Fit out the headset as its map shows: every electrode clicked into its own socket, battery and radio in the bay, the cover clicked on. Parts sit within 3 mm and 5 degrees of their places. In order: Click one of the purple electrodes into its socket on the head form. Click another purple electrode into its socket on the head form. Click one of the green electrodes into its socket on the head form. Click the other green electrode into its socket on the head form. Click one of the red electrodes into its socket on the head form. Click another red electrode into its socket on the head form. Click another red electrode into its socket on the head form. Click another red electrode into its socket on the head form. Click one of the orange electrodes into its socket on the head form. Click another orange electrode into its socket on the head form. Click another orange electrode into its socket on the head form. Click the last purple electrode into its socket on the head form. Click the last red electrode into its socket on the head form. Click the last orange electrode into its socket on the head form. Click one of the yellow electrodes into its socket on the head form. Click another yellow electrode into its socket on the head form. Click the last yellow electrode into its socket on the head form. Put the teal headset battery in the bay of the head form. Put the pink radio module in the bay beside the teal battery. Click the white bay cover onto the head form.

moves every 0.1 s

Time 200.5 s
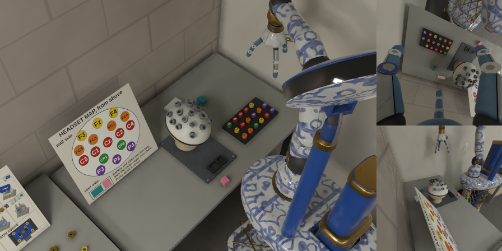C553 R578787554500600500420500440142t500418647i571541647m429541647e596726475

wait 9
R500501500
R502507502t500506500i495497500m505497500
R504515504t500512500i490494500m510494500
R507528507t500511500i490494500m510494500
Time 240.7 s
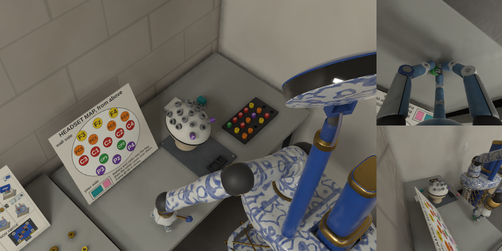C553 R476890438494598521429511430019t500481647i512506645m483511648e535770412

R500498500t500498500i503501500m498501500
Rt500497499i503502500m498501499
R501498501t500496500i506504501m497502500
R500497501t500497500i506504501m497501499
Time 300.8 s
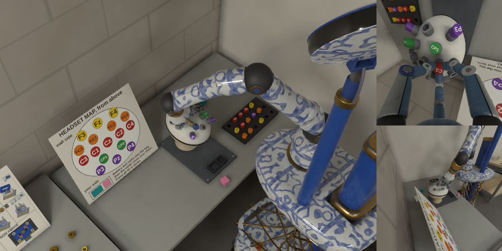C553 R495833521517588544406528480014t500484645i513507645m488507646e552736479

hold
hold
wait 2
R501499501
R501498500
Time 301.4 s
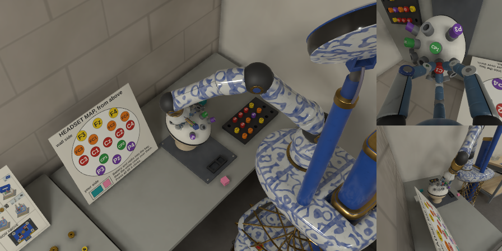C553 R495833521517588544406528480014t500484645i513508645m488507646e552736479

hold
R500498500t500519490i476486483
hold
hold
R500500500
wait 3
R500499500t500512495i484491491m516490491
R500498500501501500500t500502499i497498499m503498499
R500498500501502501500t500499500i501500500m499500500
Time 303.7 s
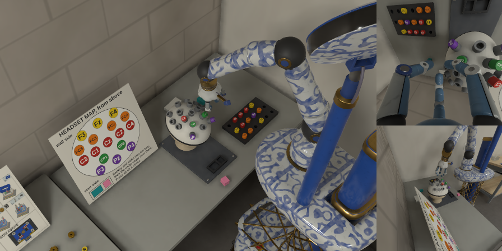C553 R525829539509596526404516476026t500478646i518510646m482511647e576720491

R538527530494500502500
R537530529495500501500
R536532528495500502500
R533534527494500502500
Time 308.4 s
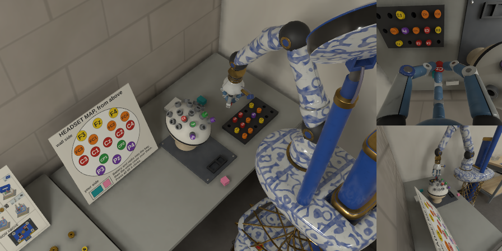C553 R543846553493600507403495475014t500484645i513509646m488504645e584723510

R467468469501499502500
R466469470501499502500
R465469471502500503500
R464471471502500503500i476482481m524493485
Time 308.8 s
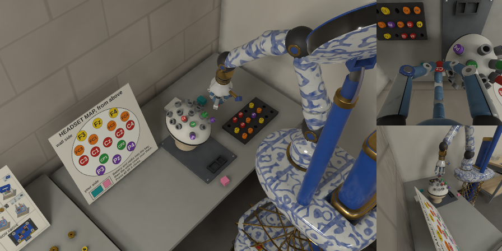C553 R528832540490599510404493475014t500484645i514508646m488505645e586718498

R462474473502499502500
R460478475502499502500
R463487480501499503500
R469496486501500503500t500514493i482485487m517497491
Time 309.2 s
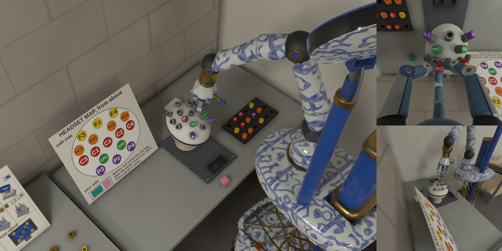C553 R511823529487598513404491473014t500485645i515508646m489505645e582718494

R481504494t500513493i482485488m516498492
R492508499i481485487
R498506501t500513494i479486487m515496493
Ri478486486
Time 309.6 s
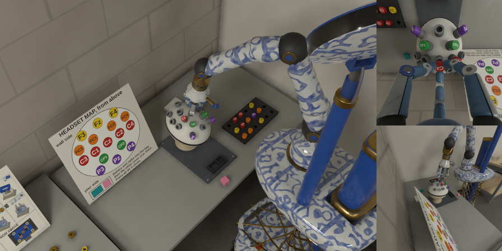C553 R505825528486598514404490474015t500485645i517507647m490507645e578720494

R500500500m514495493
hold
hold
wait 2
R500500501500499501500
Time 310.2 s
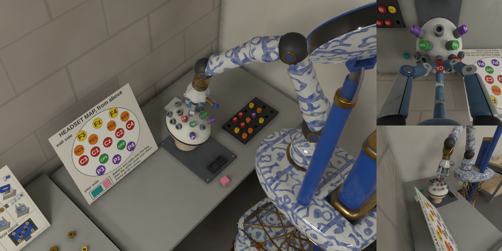C553 R505825528485598514404489473015t500485646i517507647m490507645e578720495

R499500503500499502500
R499502503t501513493i477487485m513495493
R499504502
R499504501
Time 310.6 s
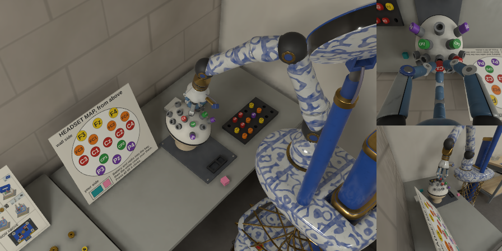C553 R505826529484598514405488473015t500485645i516508647m490507645e578720495

R499504501t501513493
R500505501t501513494i477486485
R500505500t501513494m512495494
R500505501t501514493i475486484m514494493
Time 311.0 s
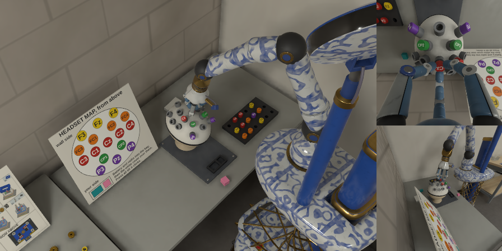C553 R504828529484598514405488473015t500485646i516508647m489507646e577721496

R499505501t501513493i476487484m512495493
R499504501t502512493i476486484
R499504501t502512493m513495493
R499506501t502515492i475485482m516494491
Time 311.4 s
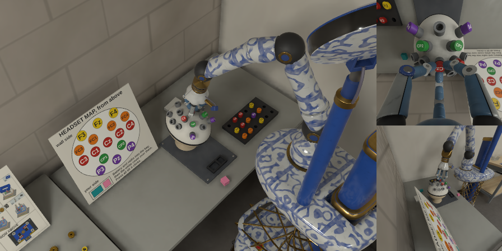C553 R504830530483598514405488473014t500485645i515508646m489506645e576722496

R499507501t502517491i473484481m518493490
R499509502t502518490i473483480m520491488
R499510502t502518490
R499500501i473485483m523487484
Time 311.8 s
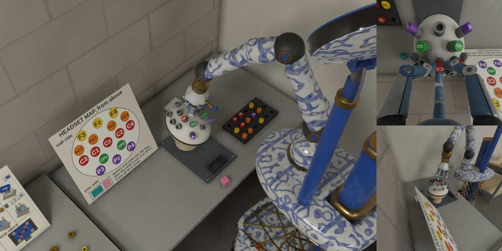C553 R504830530483598514405487473014t500485645i515508645m489506645e575722497

hold
hold
hold
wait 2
R500500500
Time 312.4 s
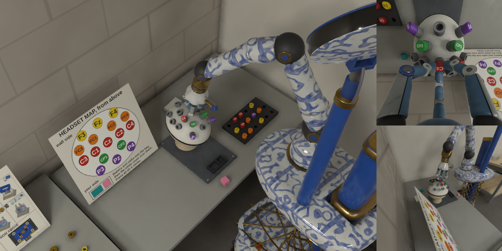C553 R504830530484598514405488473014t500485645i515508646m489506645e576722497

R501499500
hold
hold
R500499500500501501500t500510495i485492492m512494493
Rt500499500i499500500m501500500
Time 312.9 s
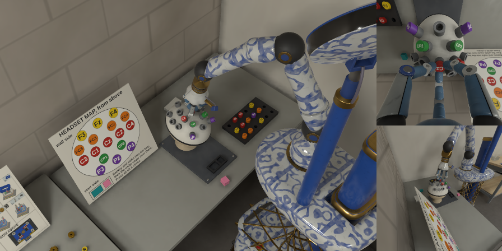C553 R504830530483598514405487473014t500485645i515508646m489506645e576722496

R500499500500501500500i501500500m499500500
R500498500500502500500t500499500i501501500m499501500
R502493499t500499499i501501499m499501499
R504486499t500499499m499501499
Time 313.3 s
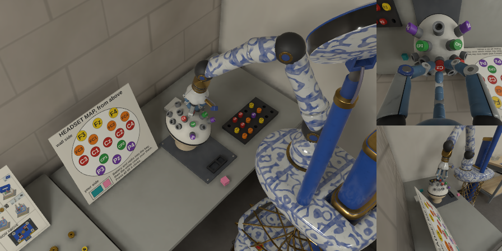C553 R504828529483598514404487475019t500482645i518509647m487507645e577721496

R511485503499500499500t500499500i501501500m497501500
R519490510498500498500t500498501m495503501
R530501519498499498500t500498501
R538513526498499497500t500498501m497502501
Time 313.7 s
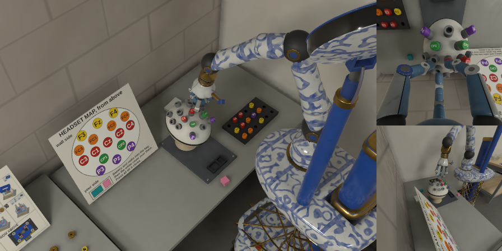C553 R511824532484598512404488475023t500481645i518510646m484509646e583719496

R539523528497500496500t500498501
R537530528497500496500
R535534527498500497500
R534537525498500497500m499501500
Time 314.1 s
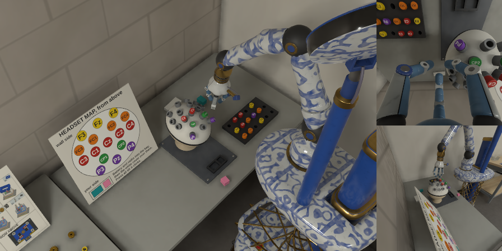C553 R529837545489599508404492475026t500479646i518510646m482510646e584721504

R532538524498500496500
R530539524498499496500
R530540523498499497500
R530541523499500497500
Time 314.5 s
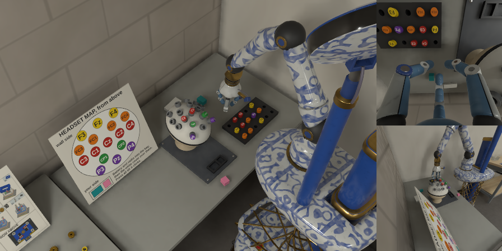C553 R543855556494600504404495474027t500479646i518510646m481511646e581728518

R530540524499500497500
R529539523498500497500
R527535521499500498500
R523530517499500498500
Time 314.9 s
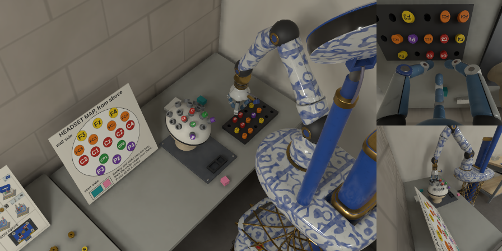C553 R556872566498600501403498474027t500479646i518510646m481511646e581739533

R514522510
R506514504
R502507501
hold
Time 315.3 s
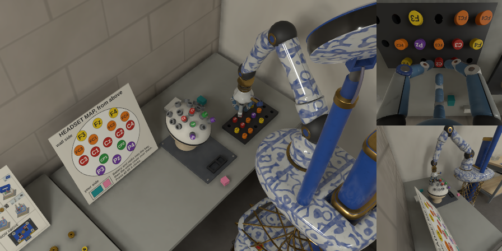C553 R560879569499600500403499474027t500479646i518510646m481511646e581744538

hold
hold
hold
R501506501500500499500
R502512501
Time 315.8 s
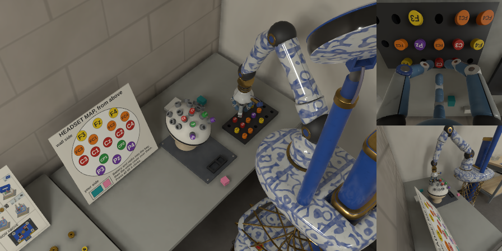C553 R560880569500600500403500474027t500479646i518510646m481511646e580745538

R501514500
R500512500
R500507500
hold
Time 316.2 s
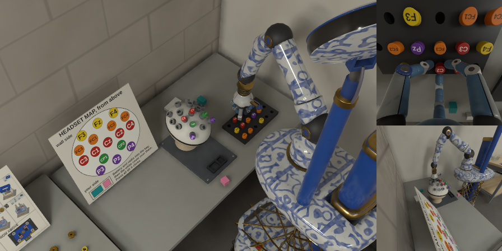C553 R561885569500600500403500474027t500479646i518510646m481511646e579749541

R500500500
hold
Rt500502500i498499500m502499500
Rt500504500i496498500m504498500
R500500500500501500500t500504500i496498500
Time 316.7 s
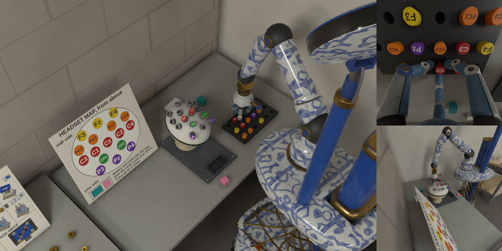C553 R561886569500600500403500474023t500481646i517509647m483510646e579749541

Rt500504500i496498500m504498500
R500500500500502500500t500504500i496498500m504498500
Rt500503498i494497497m505497497
R500499500500501500500t500510494i485491490m515491491
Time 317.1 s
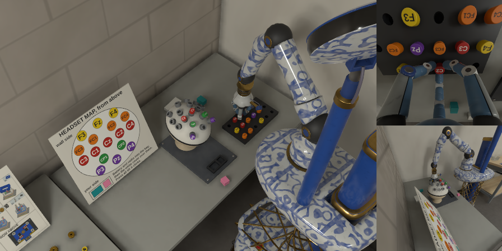C553 R560886569500600500403500476018t500484647i515508647m485509647e578749540

R500492500500501500500t500518490i476487483m523487484
R500483500t500519489i475486482m524486483
R497470498499500501500i476487484m524487484
R493459495498500503500t500518490
